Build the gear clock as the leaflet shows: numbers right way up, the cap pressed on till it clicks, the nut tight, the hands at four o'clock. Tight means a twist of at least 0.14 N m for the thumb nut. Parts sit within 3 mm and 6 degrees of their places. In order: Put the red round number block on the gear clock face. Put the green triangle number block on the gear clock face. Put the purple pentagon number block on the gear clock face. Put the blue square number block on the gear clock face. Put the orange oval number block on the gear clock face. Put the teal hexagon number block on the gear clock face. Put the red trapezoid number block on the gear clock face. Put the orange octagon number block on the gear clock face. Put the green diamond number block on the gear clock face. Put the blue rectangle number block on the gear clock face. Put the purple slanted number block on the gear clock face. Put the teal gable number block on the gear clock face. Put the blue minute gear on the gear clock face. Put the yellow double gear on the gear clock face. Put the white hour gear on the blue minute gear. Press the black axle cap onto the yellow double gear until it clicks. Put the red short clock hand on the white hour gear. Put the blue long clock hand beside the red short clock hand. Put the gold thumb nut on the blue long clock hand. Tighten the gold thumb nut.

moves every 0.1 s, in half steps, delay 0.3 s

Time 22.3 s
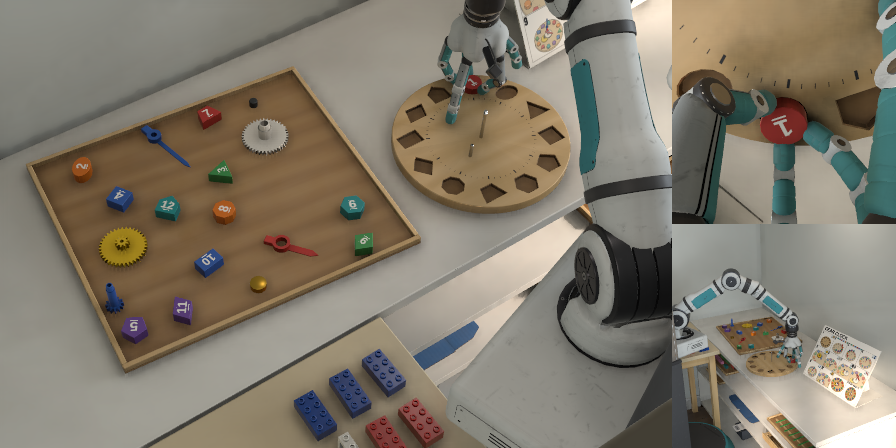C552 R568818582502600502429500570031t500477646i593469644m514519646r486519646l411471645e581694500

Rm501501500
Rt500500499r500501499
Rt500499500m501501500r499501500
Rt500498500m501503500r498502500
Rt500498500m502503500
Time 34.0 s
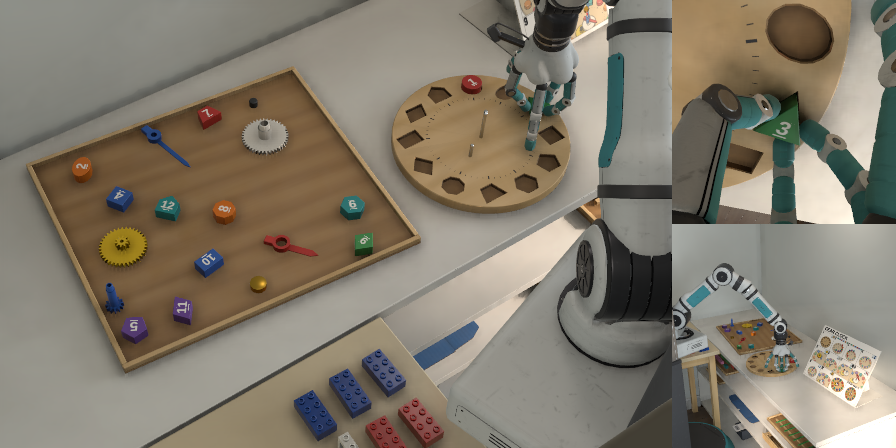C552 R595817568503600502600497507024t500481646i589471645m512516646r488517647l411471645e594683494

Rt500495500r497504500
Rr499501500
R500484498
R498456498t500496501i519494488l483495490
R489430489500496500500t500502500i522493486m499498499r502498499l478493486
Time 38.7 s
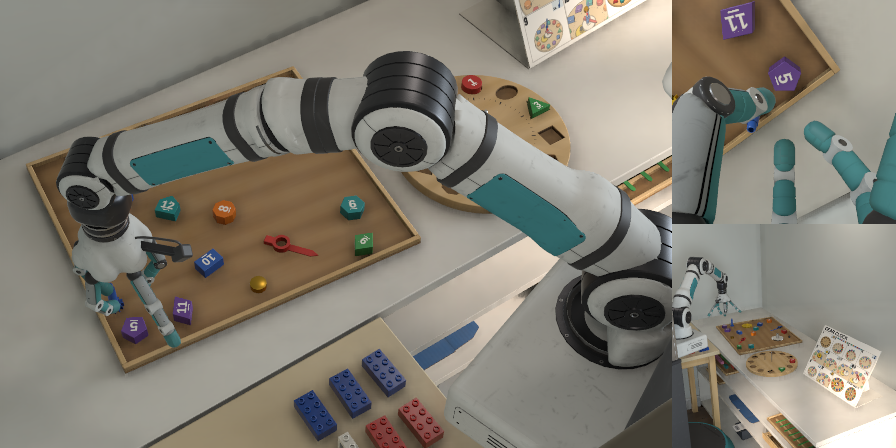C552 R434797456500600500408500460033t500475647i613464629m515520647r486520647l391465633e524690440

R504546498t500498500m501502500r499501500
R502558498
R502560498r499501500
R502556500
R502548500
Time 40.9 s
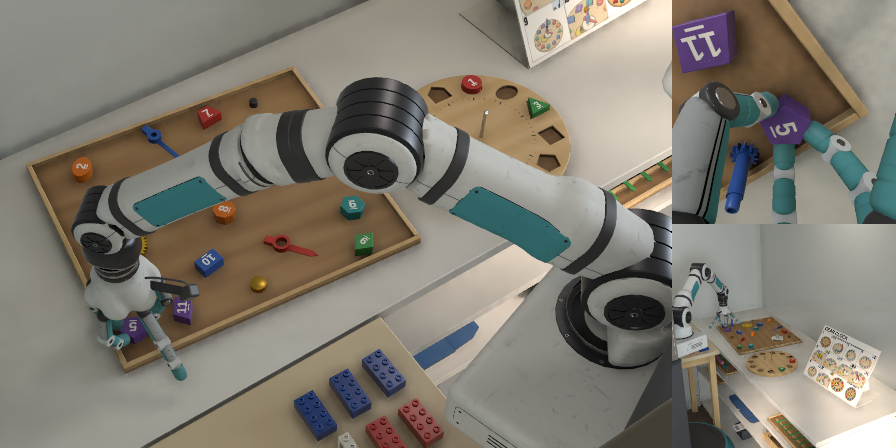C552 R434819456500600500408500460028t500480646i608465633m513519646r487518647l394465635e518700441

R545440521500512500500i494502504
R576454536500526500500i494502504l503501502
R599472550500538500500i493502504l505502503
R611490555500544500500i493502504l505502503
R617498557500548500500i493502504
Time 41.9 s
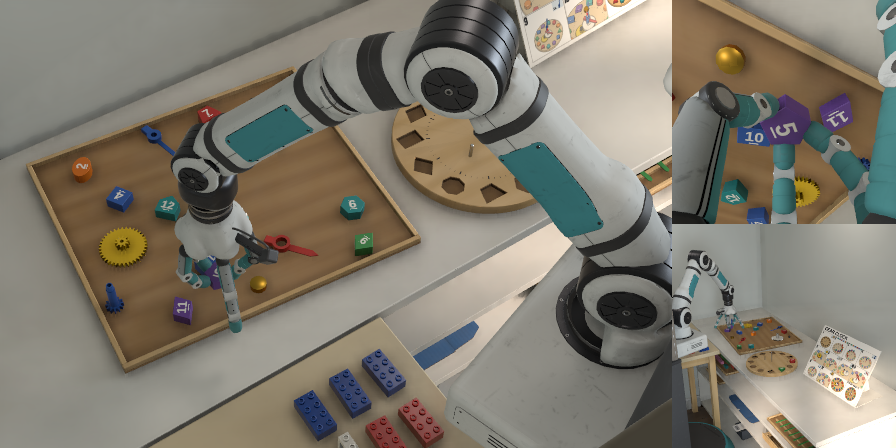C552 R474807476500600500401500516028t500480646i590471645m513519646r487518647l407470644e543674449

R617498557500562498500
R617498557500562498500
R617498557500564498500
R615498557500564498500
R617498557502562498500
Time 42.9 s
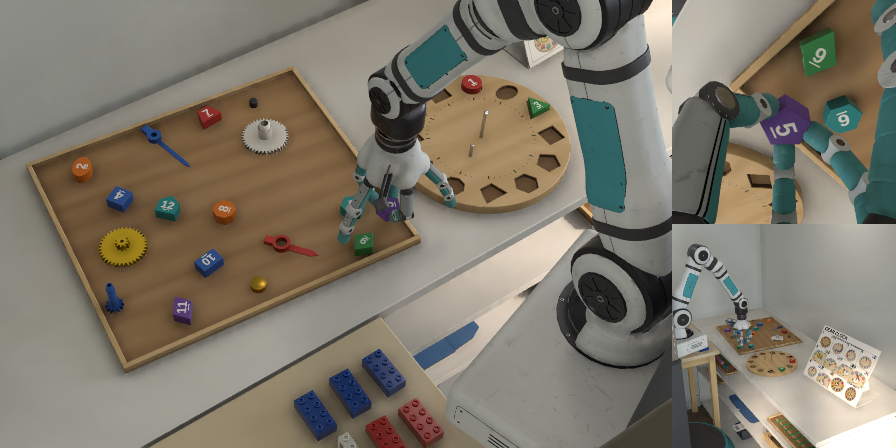C552 R538807508499600499478500598028t500480646i589471645m513519646r487518647l410471645e573662459

R617498559500554498500
R617498559500552498500t500512494l501500501
R615498559500550498500
R615500557500546496500
R607506554502540496500
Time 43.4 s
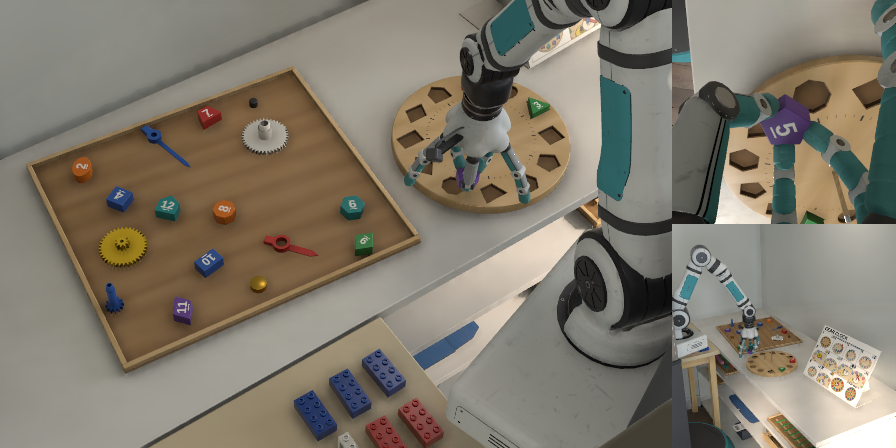C552 R570807524499600500533501595028t500480646i589471645m513519646r487518647l410471645e585663465

R593514550502532498500
R562528534500520498500
R531538518500508498500
R510526507
hold
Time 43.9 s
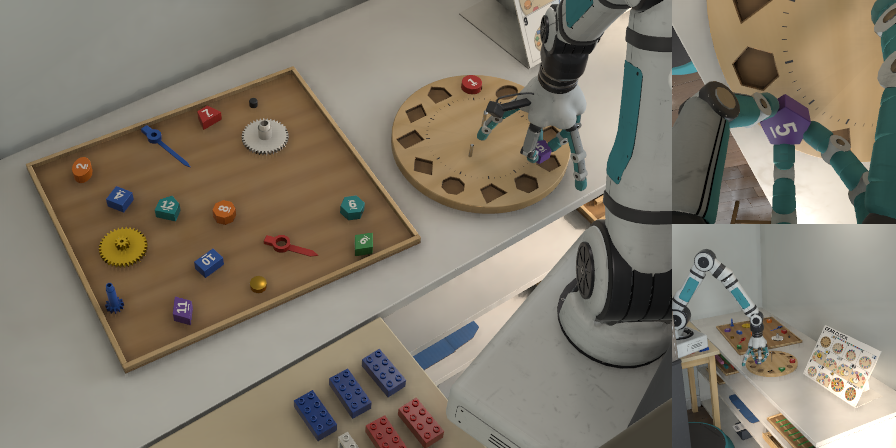C552 R596811537499600499563501578028t500480646i589471645m513519646r487518646l411471646e595668475

hold
hold
hold
hold
R498500498
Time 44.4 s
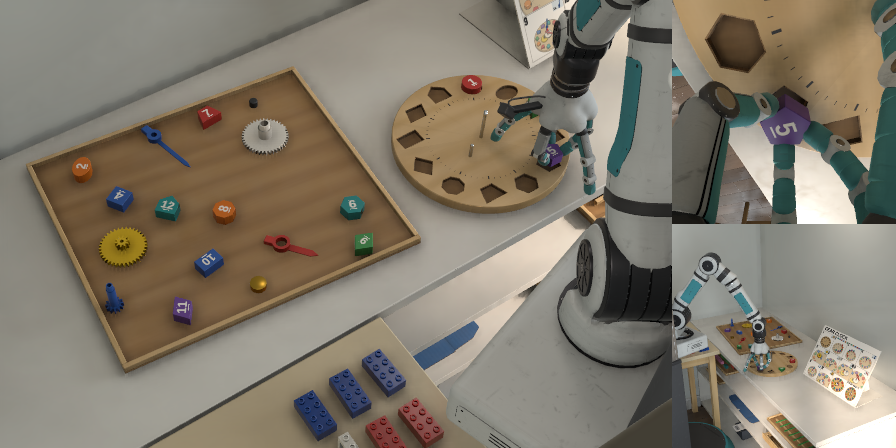C552 R597814538500600500563500577028t500480646i589471645m513519646r487518646l411471646e595669477

hold
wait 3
R500500498502500498500
R500504498504500496500
R500508498
R500510498
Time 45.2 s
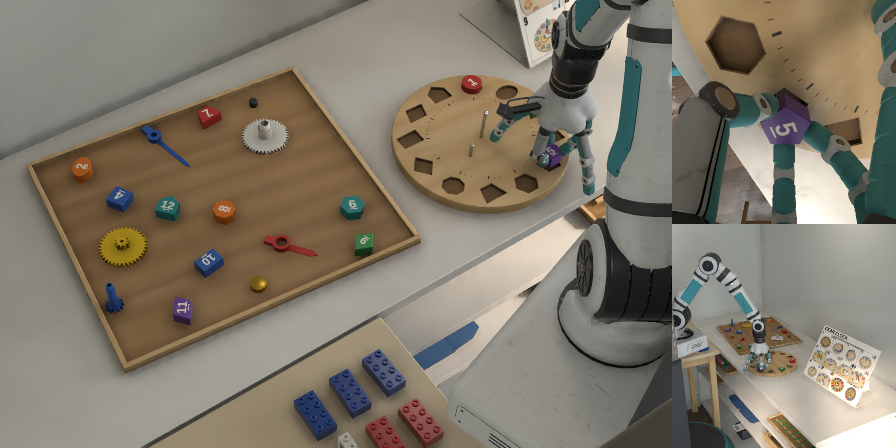C552 R596814538500600500563500578028t500480646i589471645m513519646r487518646l411471646e595669477

R500510498
R500508498
R500506498
hold
Rm492490494r508489493
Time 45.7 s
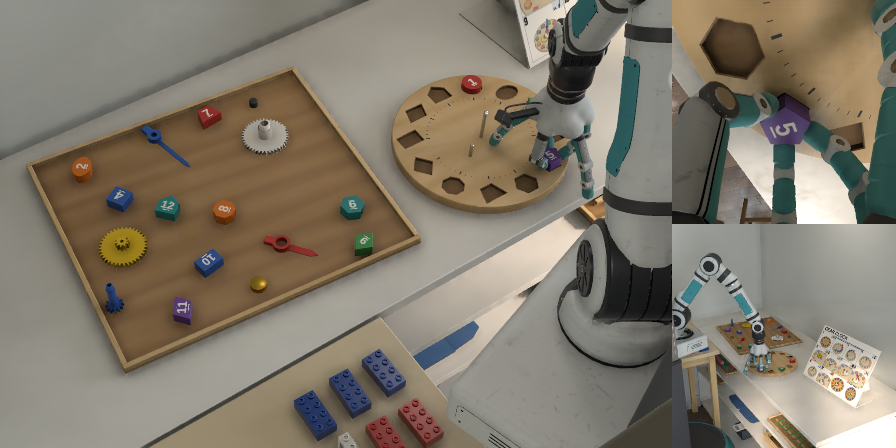C552 R596817537502600502563498578028t500480646i589471645m513519646r487518646l411471646e595670479

hold
hold
Rt500506497m496495497r504494497
Rt500501500m500499500r500500501
Rt500499500m500501500r500501500
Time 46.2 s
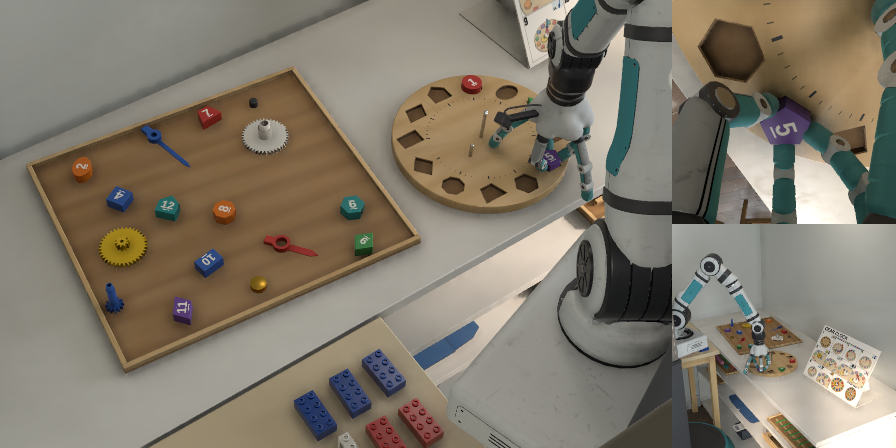C552 R596817537502600502563498578028t500480646i589471645m513519646r487518646l411471646e595671479

hold
Rt500499500m500500499r500500499
Rt500498500m501500499r499500499
Rt500495500m502502499r498502499
Rt500495500m502503500r498503500
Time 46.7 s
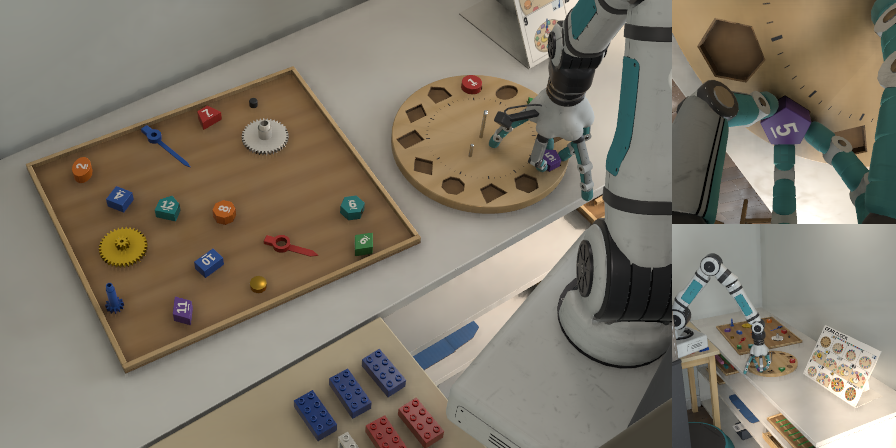C552 R596817537502600502563498578031t500479646i589471645m514521647r486520647l411471646e595671479

Rt500495500m501502500r499502500
Rm500500501
Rt500498501m499499500r500499500
hold
R500488500i523493485m499498499r501498499l477493484
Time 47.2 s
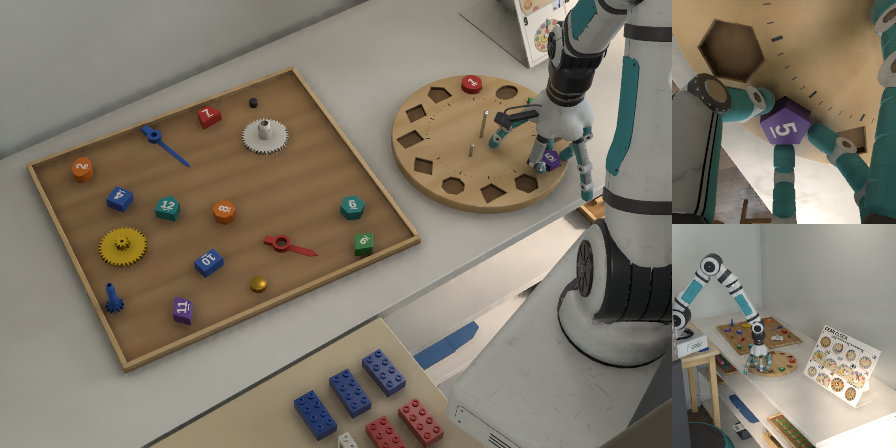C552 R596818537502600502563498578038t500474646i589471645m516522647r484522646l411471646e595671479

R500468500i522493486m501500500r500500501l478493485
R490444497i517495488m501500500
R474424492498500502500i507498494r500501500l492497493
R458424492
R448436491l498499498
R448450491498500502500
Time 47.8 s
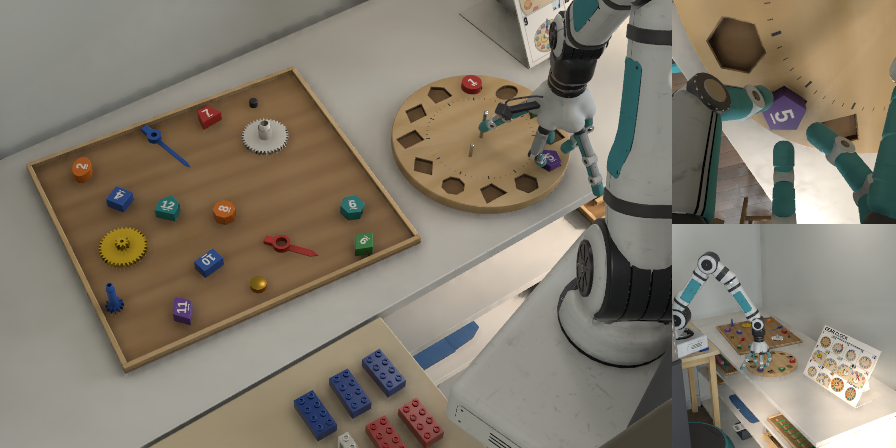C552 R594806537501600501563498578038t500473646i611464631m516522646r484522647l389464631e594665471

R458462494
R474478496
R490492497
hold
R500498498
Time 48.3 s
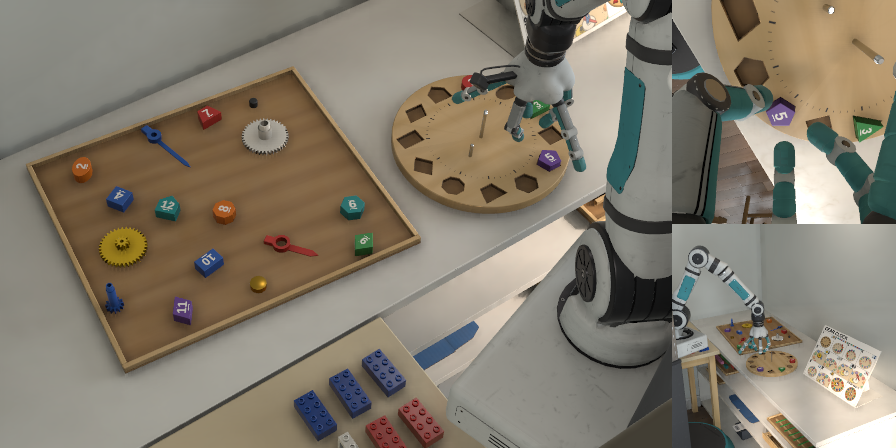C552 R582794535501600500563499578038t500473646i613464630m516522646r484522646l387463629e590661462

hold
Rt500505501m498497500r502497500l501501501
Rr504493496l507503506
Rt500506500m498497500r504493496
Rt500505499m498497500r505494496l507502506
Rm498497500r505494496l508502505
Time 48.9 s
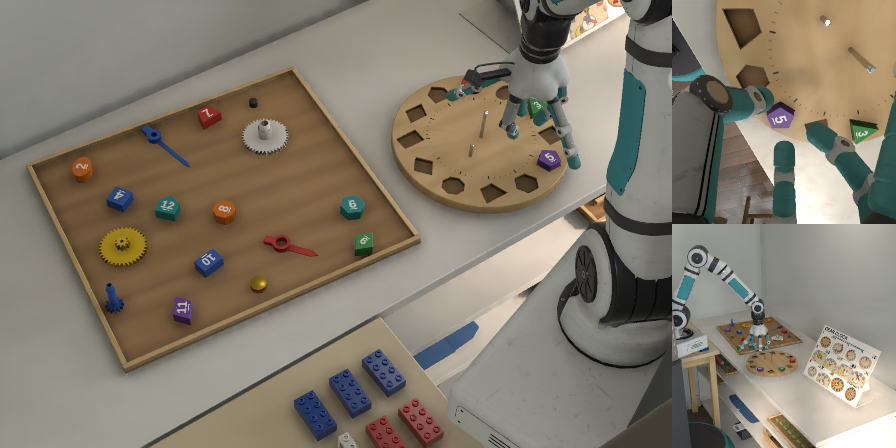C552 R581794535500600500563500577032t500476647i613464630m515520646r486519645l389464631e590661462

Rm498497500r505494496l508502505
Rt500501500m498497500r504494496l508502505
Rr504494495l508503505
Rr504494495l508503504
Rr504494495l508503504
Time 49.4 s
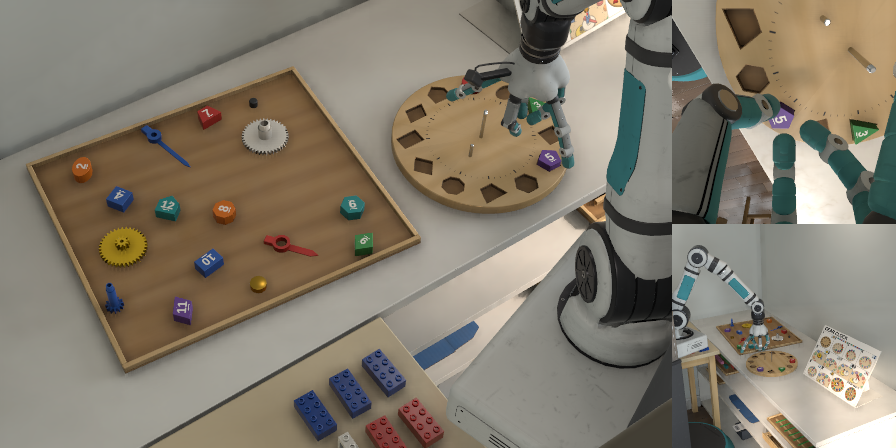C552 R582794535500600500563500577018t500481646i613464630m512516646r493510639l401468639e590661462

Rr504495495l508503504
Rr504495495l508503504
Rr504495494l508503503
R496498498r503495494l509503503
R484498497500498500500r503495494l509502503
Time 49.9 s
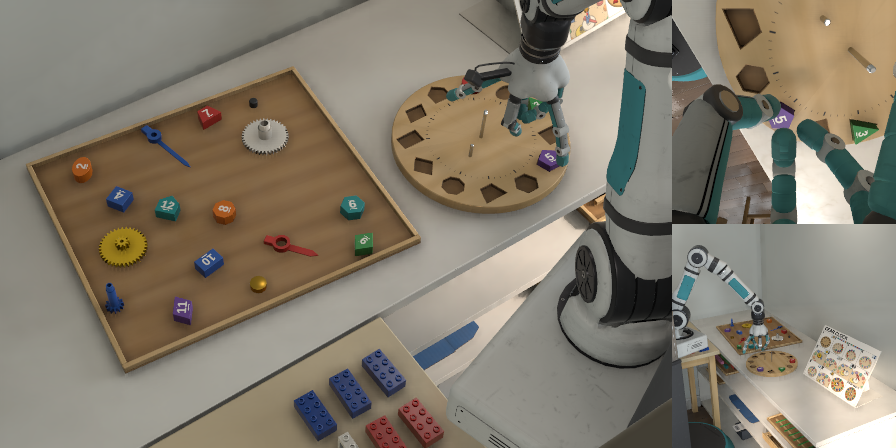C552 R582794535500600500563500577010t500482647i613464630m511515646r499501631l413472646e590661462

R472500494r503495494l509502503
R462500494500496502500r503496494l509503502
R452500491502494502500r503496494l509503502
R442500491502494502500r503496494l509503502
R437500488500494502500t500501499r503496494l509503501
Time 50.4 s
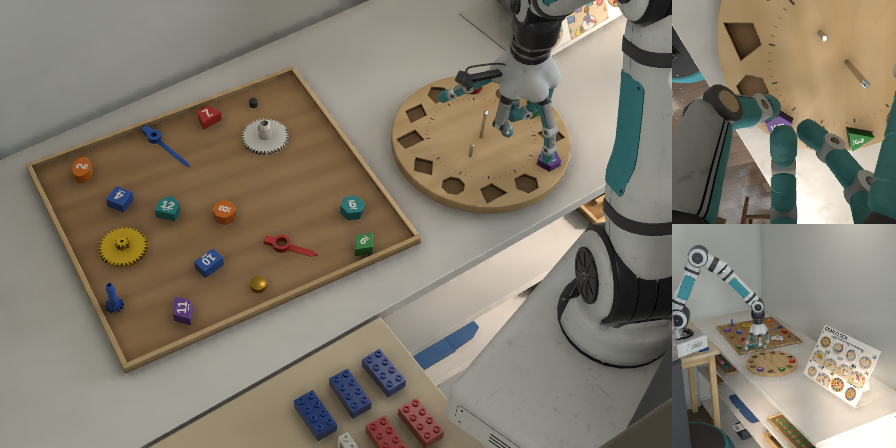C552 R574794534500600500561500579014t500482647i613464630m511515646r504494621l428476650e588661461

R436500490500492502500t500503498r503497494l509503501
R436500490502492502500r503497493l509503501
R437500488502492504500t500502498r502497493l509503501
R437498488502492504500r502497493l509503500
R436498490502492502500r502497493l509503500
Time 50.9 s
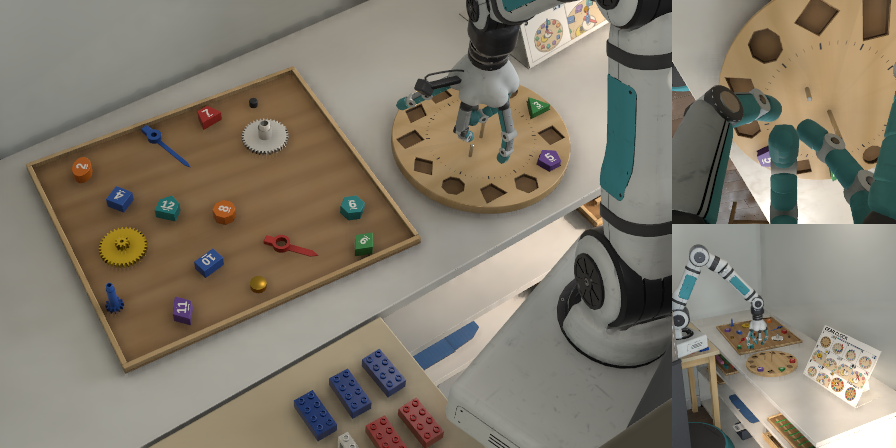C552 R558794532499600501556500583016t500484645i613464630m511515646r508489613l440480652e583661461

R436500490500492502500t500501498r502497493l509503500
R437500488500490504500r502497493l509503499
R436500490502490504500r502498493l509503499
R439500488502492502500t500502498r501498493l509503499
R439500488502490502500l508503499
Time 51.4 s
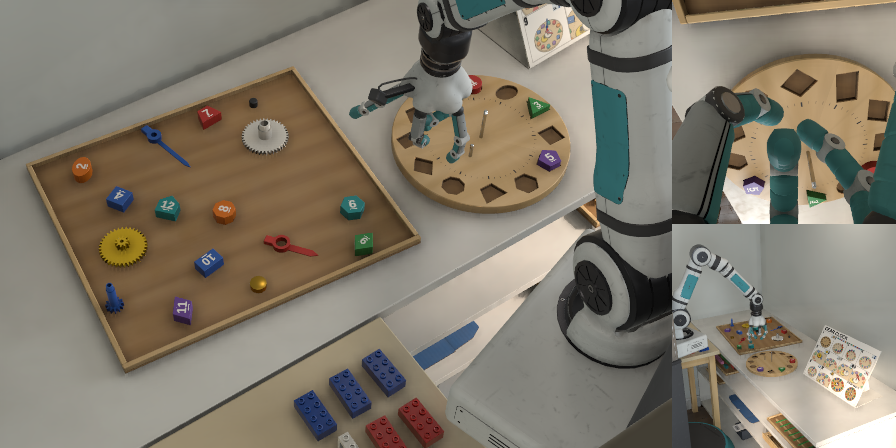C552 R540794529497600502549500587019t500486642i613464630m511515646r511484602l454485652e577663461

R436498490502490504500t500502498r500500496l508503498
R436500490502490504500r500500497l508503498
R436498490502490504500t500501499l508503498
R437498488502490502500l508502498
R439500488502490502500r500500499l508502497
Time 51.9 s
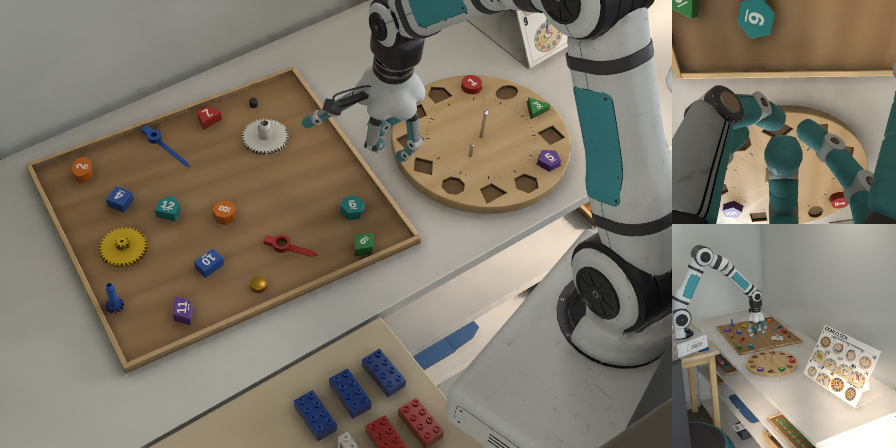C552 R520795526495600503540499592018t500489639i613464630m511515646r512483594l467490650e570665462

R438500490502490504500l508502497
R436500490502490504500l508503497
R436500490502490502500l508503497
R439498488502490502500l508503496
R439498488502490504500l507502496
